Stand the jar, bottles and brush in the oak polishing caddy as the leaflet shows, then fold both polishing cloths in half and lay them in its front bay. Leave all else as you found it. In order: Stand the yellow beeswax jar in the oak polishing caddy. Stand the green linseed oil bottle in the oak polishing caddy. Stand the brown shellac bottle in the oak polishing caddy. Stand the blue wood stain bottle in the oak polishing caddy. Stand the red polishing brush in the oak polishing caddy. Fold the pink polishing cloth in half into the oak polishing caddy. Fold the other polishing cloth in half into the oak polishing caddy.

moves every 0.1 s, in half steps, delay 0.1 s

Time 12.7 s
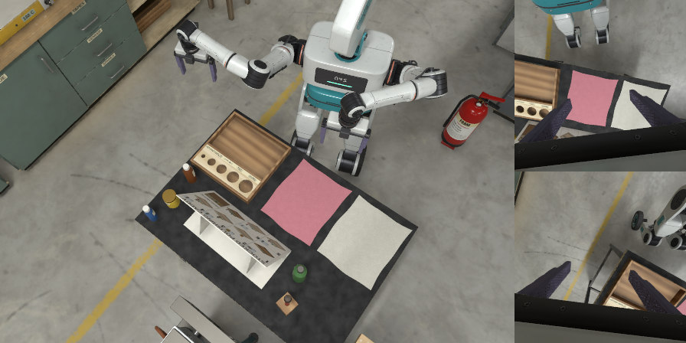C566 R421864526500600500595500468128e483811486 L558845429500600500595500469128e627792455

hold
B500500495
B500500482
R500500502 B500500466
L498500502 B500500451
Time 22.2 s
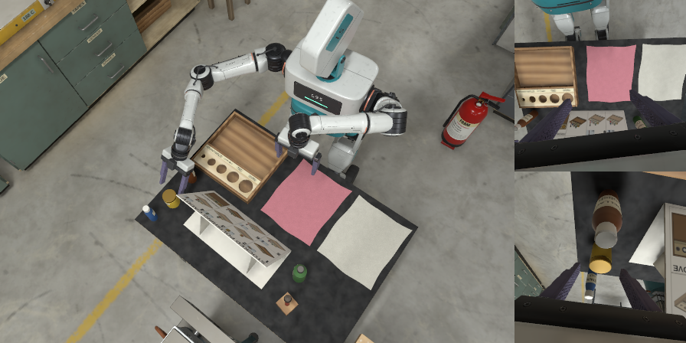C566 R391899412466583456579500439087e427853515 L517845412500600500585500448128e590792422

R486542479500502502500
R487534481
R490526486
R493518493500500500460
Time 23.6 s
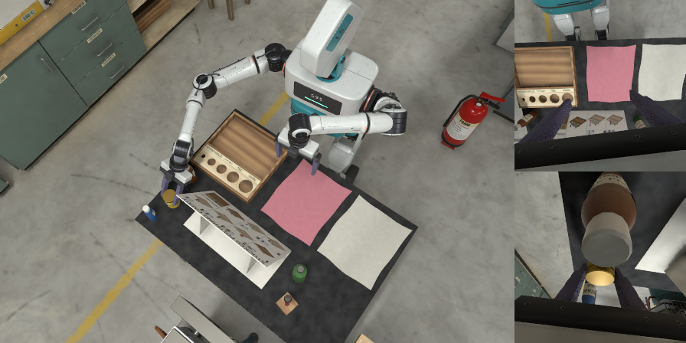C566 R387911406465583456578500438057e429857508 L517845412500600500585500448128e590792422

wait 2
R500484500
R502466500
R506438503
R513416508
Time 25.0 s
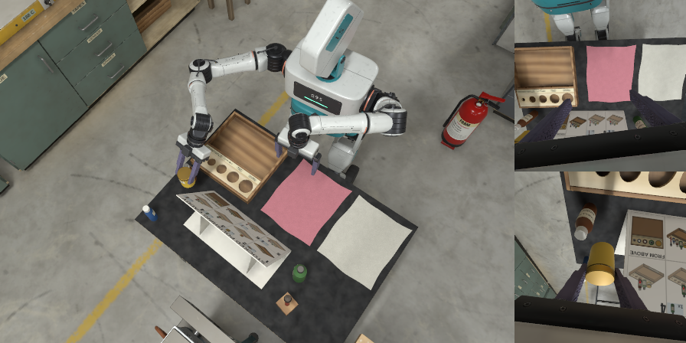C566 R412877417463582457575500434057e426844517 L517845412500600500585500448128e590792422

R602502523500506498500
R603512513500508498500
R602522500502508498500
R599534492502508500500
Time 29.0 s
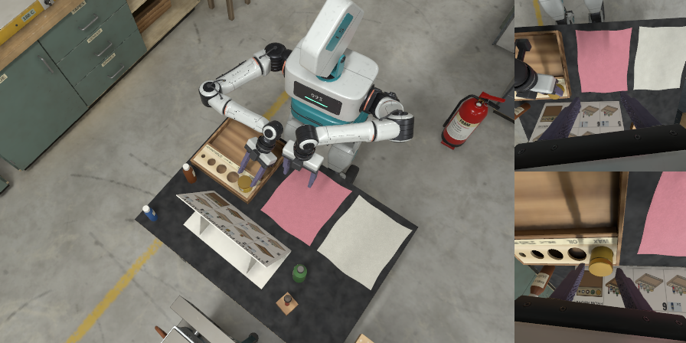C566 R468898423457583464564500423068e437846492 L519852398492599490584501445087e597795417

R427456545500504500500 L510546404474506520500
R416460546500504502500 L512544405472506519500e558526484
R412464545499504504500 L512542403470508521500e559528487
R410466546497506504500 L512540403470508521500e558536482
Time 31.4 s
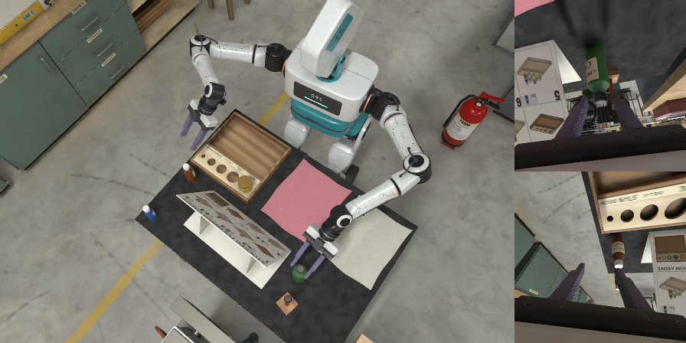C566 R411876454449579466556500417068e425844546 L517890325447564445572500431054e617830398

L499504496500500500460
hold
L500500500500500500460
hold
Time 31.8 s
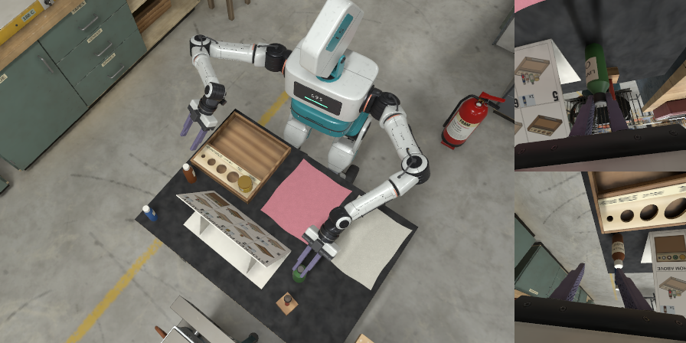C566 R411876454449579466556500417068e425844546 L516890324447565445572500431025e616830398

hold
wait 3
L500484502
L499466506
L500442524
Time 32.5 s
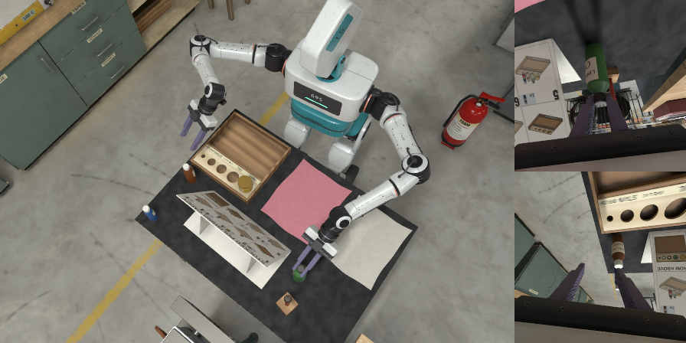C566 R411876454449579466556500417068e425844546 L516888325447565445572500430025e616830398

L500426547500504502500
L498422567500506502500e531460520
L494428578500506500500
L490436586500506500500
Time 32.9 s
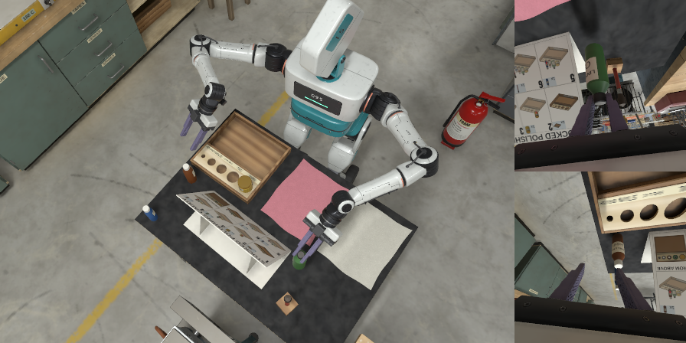C566 R411876454449579466556500417068e425843546 L516873336445564446570500429025e621823401

R500500500 L486442589500506500500
L481446592500508500500
L474450595500508500500
L466458595500508500500e489464516
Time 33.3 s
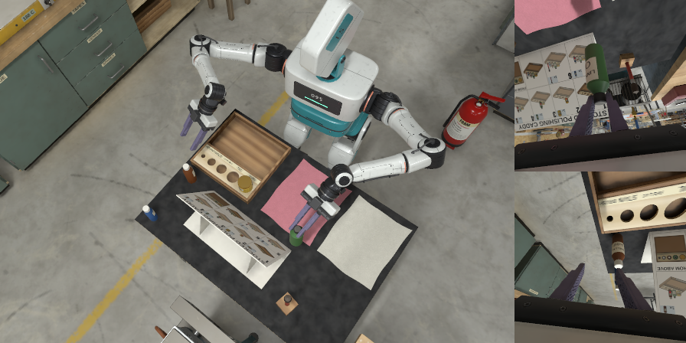C566 R411876454449579466556500417068e425843546 L513860356443564449566500425025e625816405

L458466594500510500500e477462516
L448474592500510500500e465466512
L441482591500510500500e453468510
L433492585500510500500e443470510
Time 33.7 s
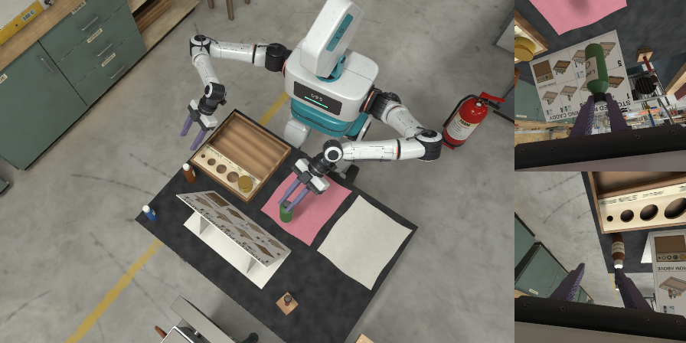C566 R411876454449579466556500417068e425843546 L503854377440564453561499421025e620808408

L430500583500510500500e435474508
L425506578500510500500e427480509
L421510573502510500500e423484510
L418512568502510502500e421490512
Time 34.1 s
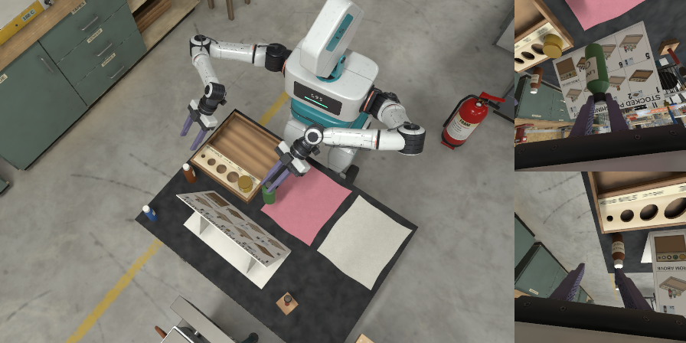C566 R411876454449579466556500417068e425843546 L487854395437565457555499417025e605802411

L418514568500512502500e418494515
L416516568500512500500e417500519
L415512566500510500500e416504523
L416508568500510502500e420506528
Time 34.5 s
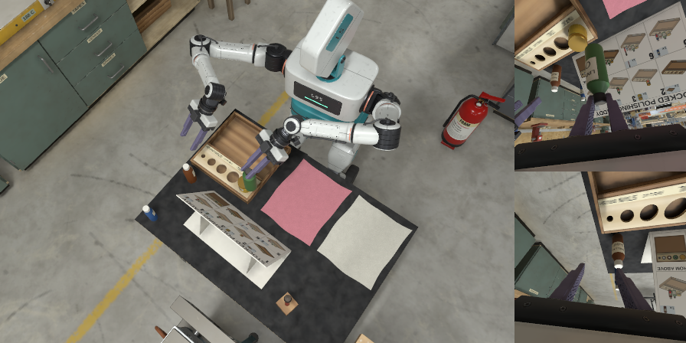C566 R411876454449579466556500417068e425843546 L468858411434565463548500412025e586800414

L422504569500510502500e425506531
L437514564500510502500e436510529
L453532554500508502500
L473560534500508500500
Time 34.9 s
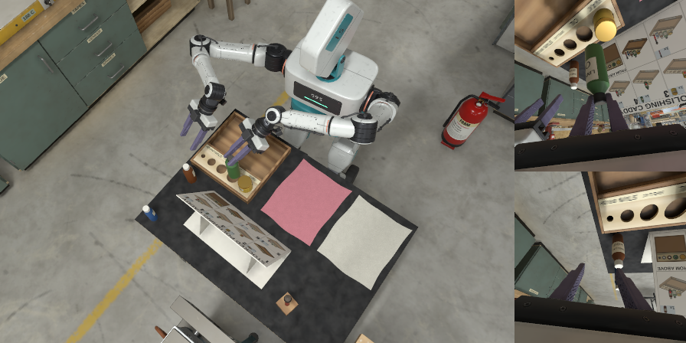C566 R411876454449579466556500417068e425843546 L452861426431565468542500409025e569802421

L491578517500508500500
L499568506
L502542502500502500500
L502518500
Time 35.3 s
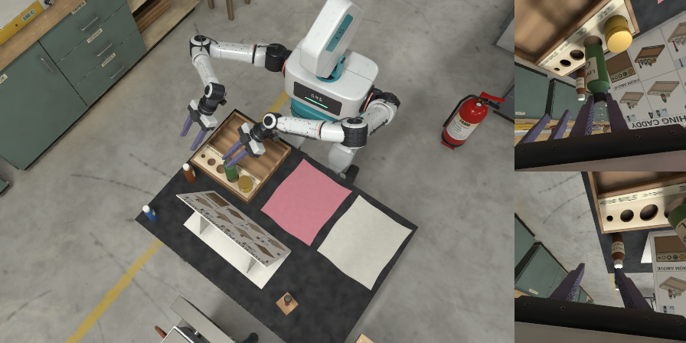C566 R411876453449579466556500417068e425844546 L450876429429564471538500408025e563808421

L502504498
hold
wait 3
L500506500
L500514502
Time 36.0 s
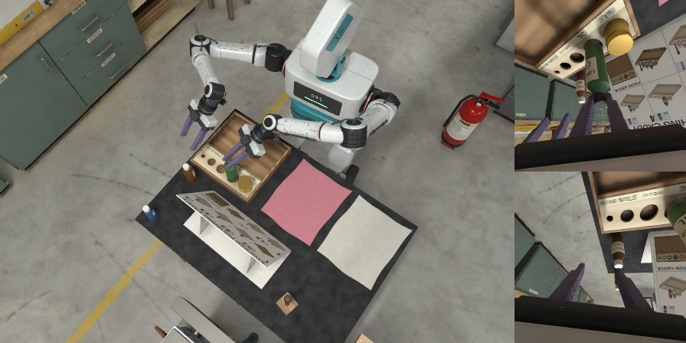C566 R411876454449579466556500417068e425844546 L450877429429564471538500407025e563809420

L500518502
L502520502
L502526502
L500530500
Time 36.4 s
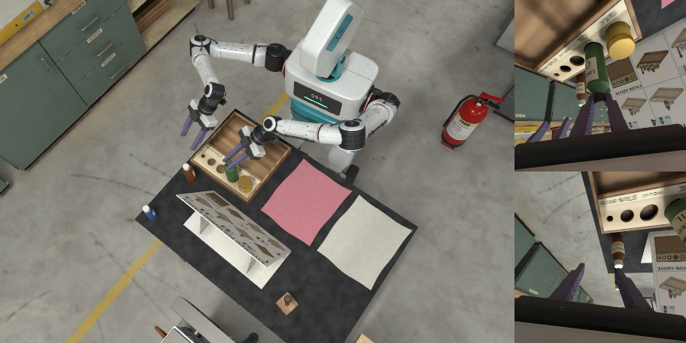C566 R411876454449579466556500417068e425844546 L450881429429564471538500408025e562811420

L500528500
L502522500
L502512500
hold
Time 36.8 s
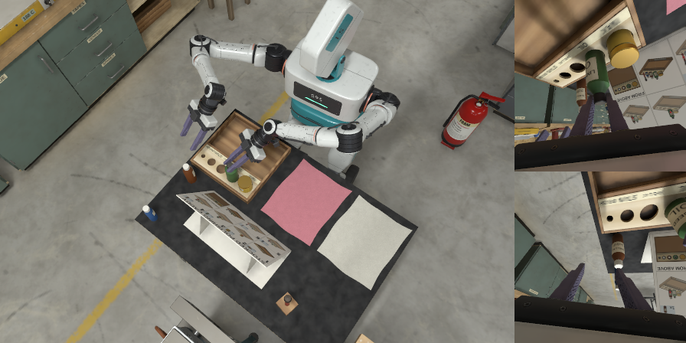C566 R411876454449579466556500417068e425844546 L450887429429564471538500407025e560814419

hold
hold
L500498500500500500510
hold
hold
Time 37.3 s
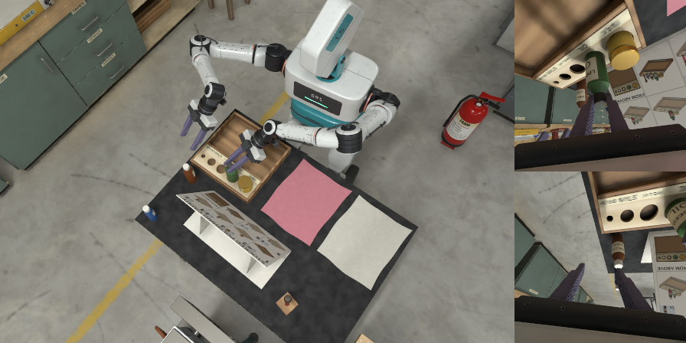C566 R411876454449579466556500417068e425844546 L450888429429565471538500407025e560814419

hold
L506496501
L515488505
L528476511
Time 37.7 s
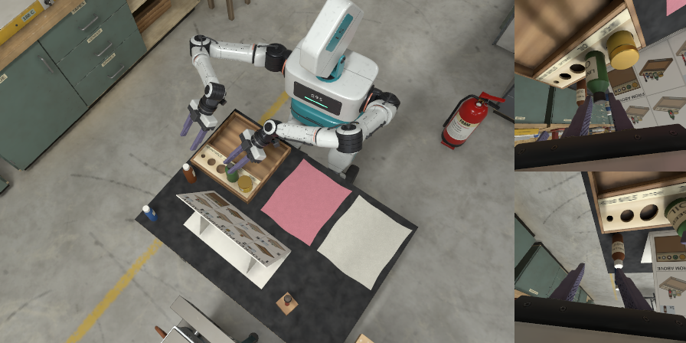C566 R411876454449579466556500417068e425844546 L450887429429564471538500407035e560814419

L539464517502498500500
R505500497500502502486 L549460511506492499500e538460501
R510500490500504502500 L557466500515482497500
R518502479497508506500 L559472489523476496500
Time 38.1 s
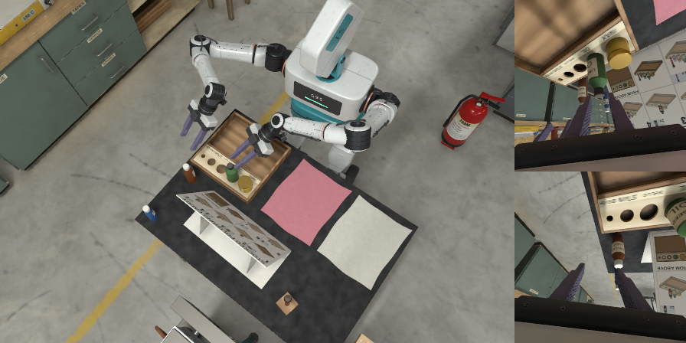C566 R411876453448578466555500417068e425843546 L459880432430565470540502409035e567807419

R525502466496516509500 L559480478525474496500
R526506456495522513500 L556486472523472496500
R519514451493524515500 L550490471523472496500
R507522452491524515500 L546492470525472496500
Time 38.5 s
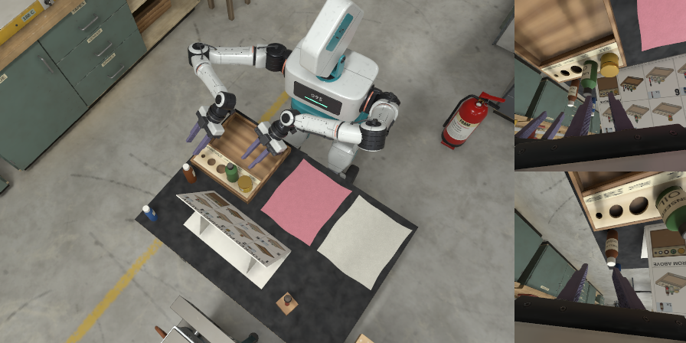C566 R416876446439574470545501411054e424842532 L472875428438572469558516420035e577804415

R495530458494522513500 L545496468525472496500
R488528467496516511500 L543500467523472498500
R483522481497510508500 L541502465523472498500e535504488
R487512494497506504500 L539504464523472496500e533506488
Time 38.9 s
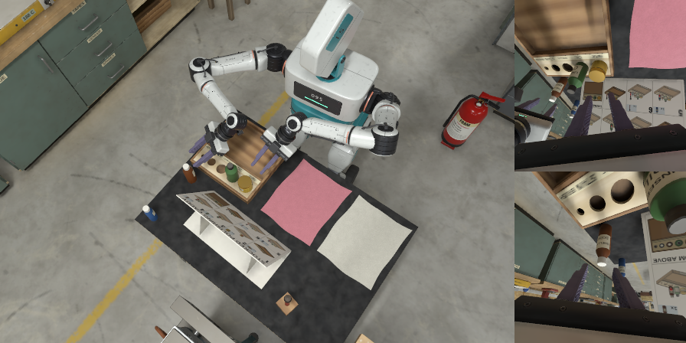C566 R415882437428566478530501405054e426844517 L482874421445579471574528439035e586804411

R494504499 L537504462523472496500e531510485
L538506458525472496500e532514483
L539506456525472496500e533516484
L539506454523474498500e533518486
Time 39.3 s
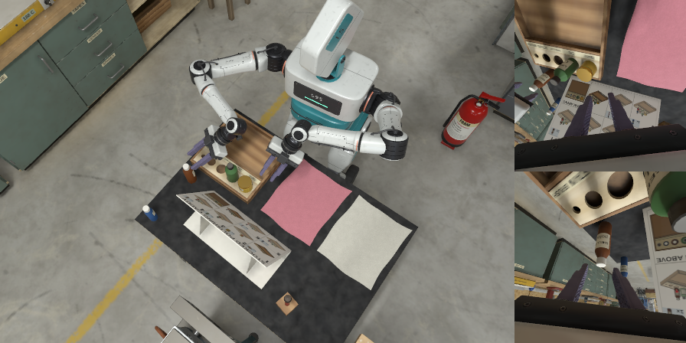C566 R414884436426564479527500404054e426845515 L491875412453585475585536462035e593807408

L541508453521476498500e535518486
L536506458517480497500
L526502468513486498500
R500502500 L514502480506490499500
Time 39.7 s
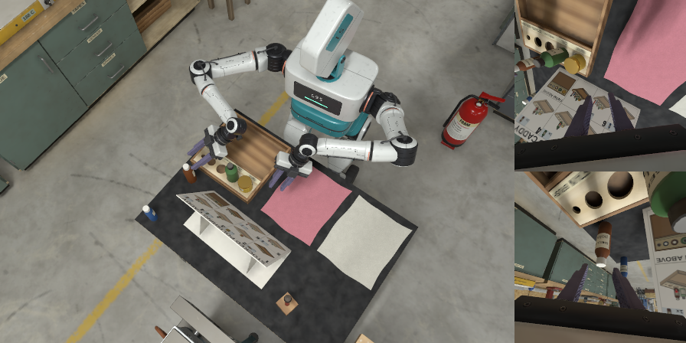C566 R414884436426564479527500404054e426845515 L499876402459589481591539484035e601811405

L505502493502496498500
hold
hold
R491508496
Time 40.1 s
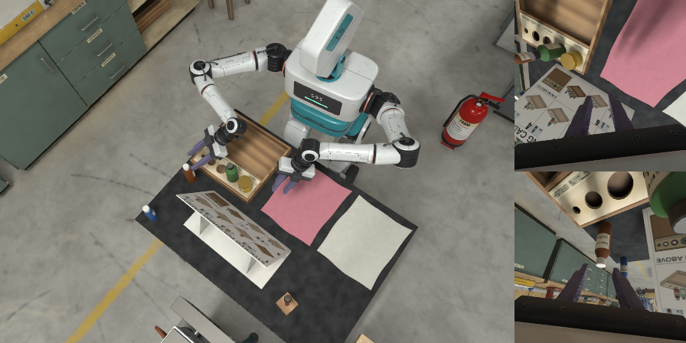C566 R414884436426564479527500404054e426845515 L501876399460590483592538490035e603812404

R479520492
R467530490
R461534489
R467528492
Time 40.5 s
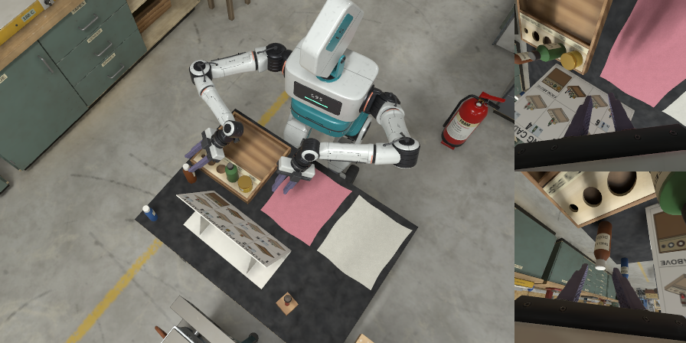C566 R409888434426564479527500404054e426847516 L501876399460590483592538489035e602812404

R479518494500500500460
R489510496500500500460
R496504497500498500460
hold
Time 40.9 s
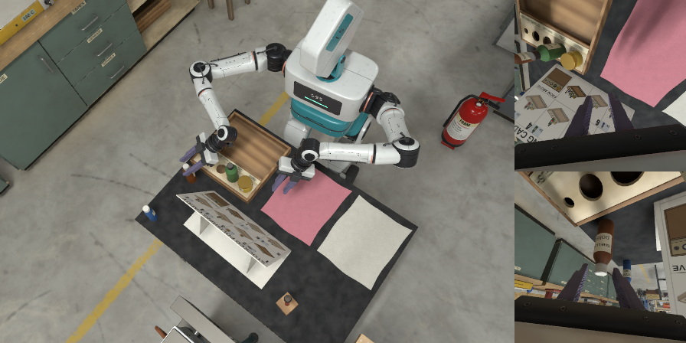C566 R404893433426565480527500404054e426849517 L501876399460590483592538489035e602812404

R500500500500500500460
R500500500500500500475
hold
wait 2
R500488500
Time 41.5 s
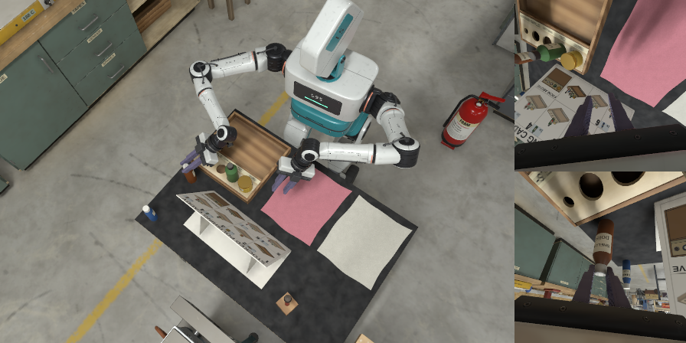C566 R404893433426564479528500404025e426849517 L501876399460590483592538489035e602812404

R502472500
R516448501
R534430502
R556430506e507462483
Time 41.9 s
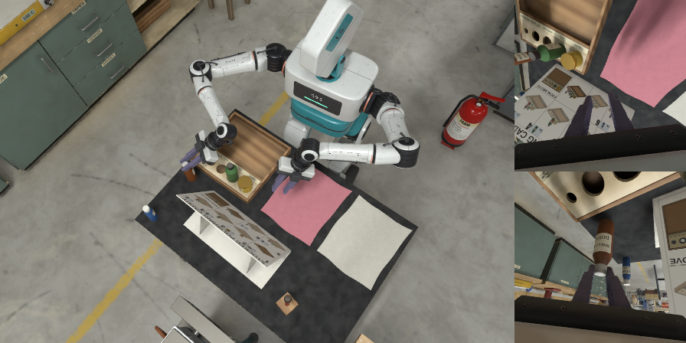C566 R405887433427565479528500404025e426846517 L501876399461590483592538489035e602812404

R573442509e512446478
R587462516e519432475
R591482523e523432476
R585504526500502500500e523446476
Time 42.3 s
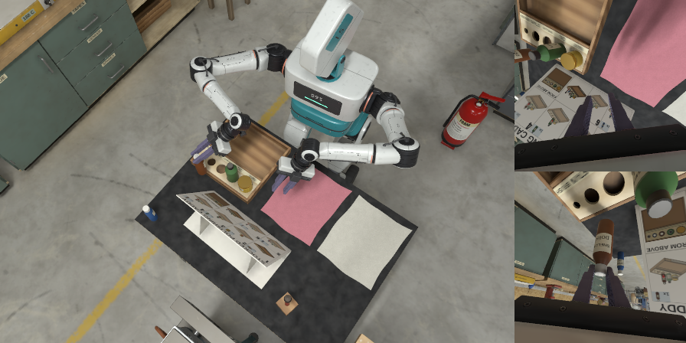C566 R421874435427564478528500404025e429835512 L501876399461590483592538489035e602812404

R573520524e523458474
R546528515e518468481
R521528506e512478488
R508518503e505490497
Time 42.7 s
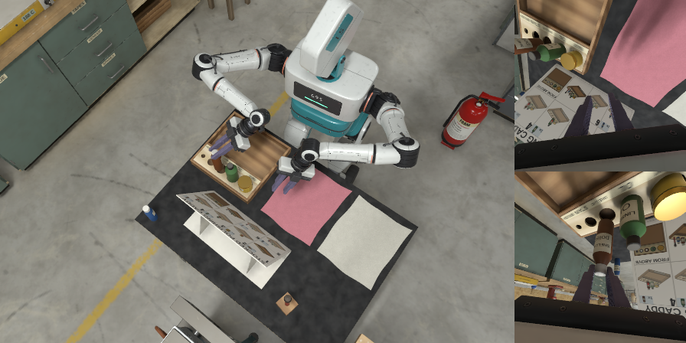C566 R436877440426564479527500404025e434825507 L501876399460590483592538489035e602812404

hold
R500500500
hold
hold
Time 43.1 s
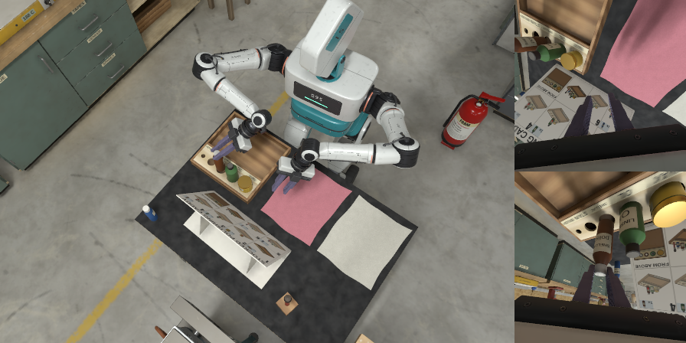C566 R437879440426564479527500404025e434824506 L501876399460590483592538489035e602812404

R500508498e500496500
R500516498e502494498
R500518500e505494497
R500520500e505494495
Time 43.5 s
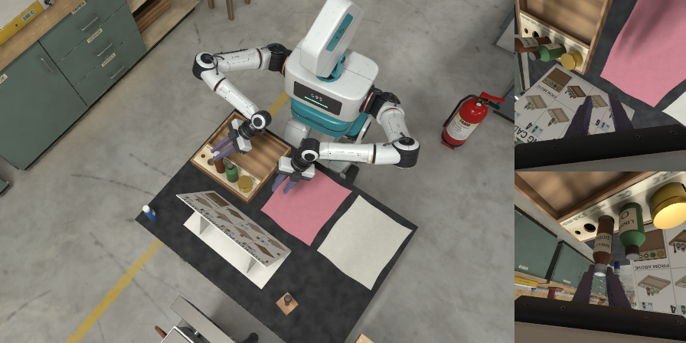C566 R437881440426564479527500404025e435823506 L501876399460590483592538489035e602812404

R500526500e505490495
R500530500e507488493
R500528500e505496493
R502524500
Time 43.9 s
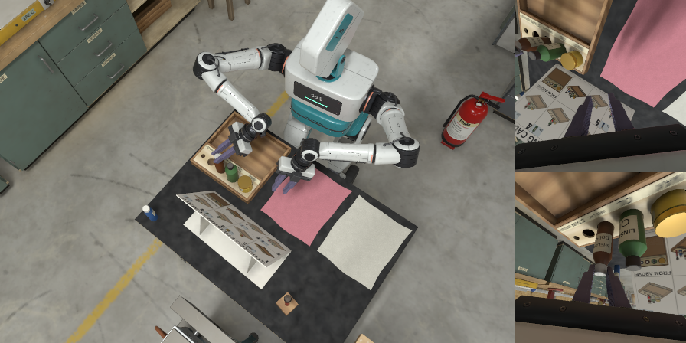C566 R437887440426564479527500404025e436821505 L501876399460590483592538489035e602811404

R502514500
hold
hold
R500500500500500500510
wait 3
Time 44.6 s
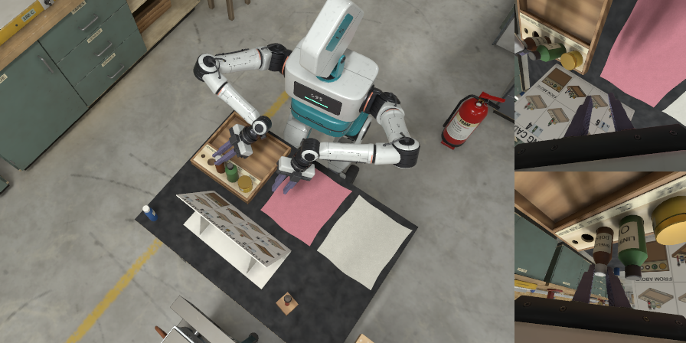C566 R437890440426564479527500404025e436822503 L501876399460590483592538489035e602812404

hold
hold
hold
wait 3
R506496503
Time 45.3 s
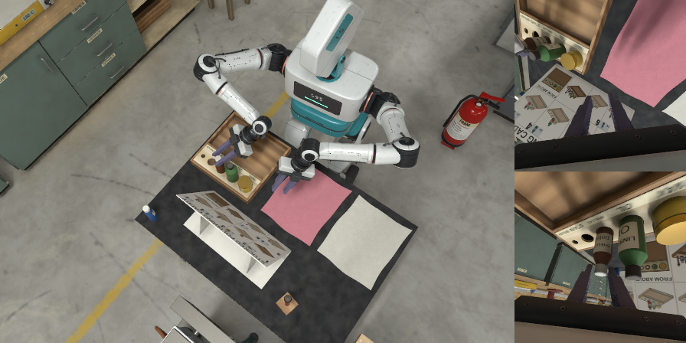C566 R437890440426564479527500404035e436822503 L501876399460590483592538489035e602812404

R515488505
R527476507
R537468511e521462494
R522464504e522454502
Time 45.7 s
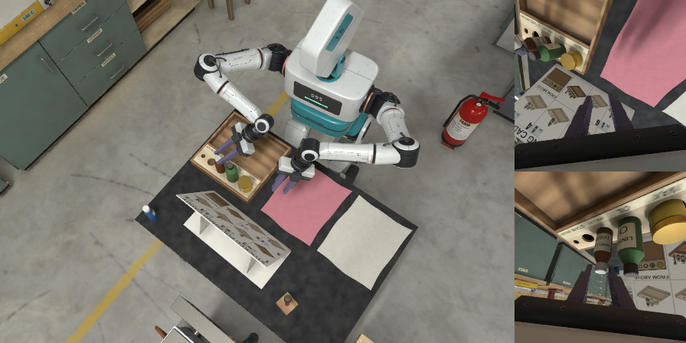C566 R440887441426564479527500404035e437820503 L501876399460590483592538489035e602812404

R492466488500500500500e508472512
R459472470500498500500
R431476455500496500500
R418478448500492500500
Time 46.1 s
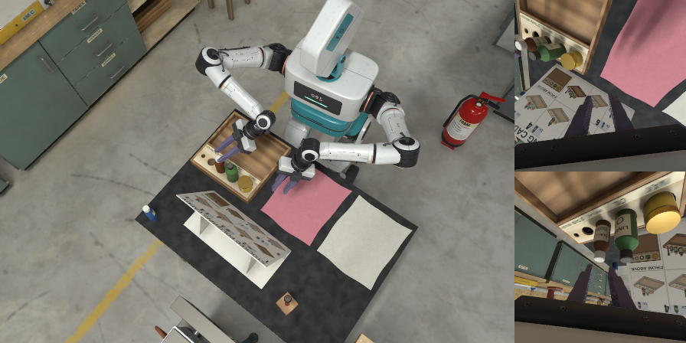C566 R439880438426564478528500404035e439814505 L501876399460590483592538489035e602811404

R412478447498490502500
R410482447497486504500
R410486447497482506500
R410490447495480505519
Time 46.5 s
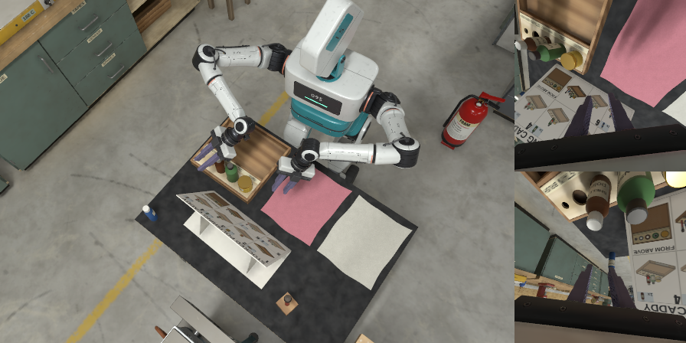C566 R420875427428564473535500406035e435817511 L501876399460590483592538489035e602811404

R410494447495476505500
R410504449495472505500
R411518451495470505500
R417534452495468507500
